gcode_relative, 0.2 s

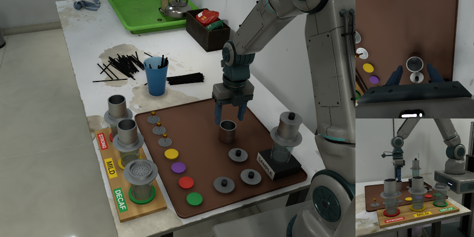R 505 32 91, 0 0 -100, 0 -100 0, 65. Camera -229 427 743, 74 -23 -63, -29 -96 2

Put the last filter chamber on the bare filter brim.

G91 G1 X-0.1 Y-0.1 Z-9.3
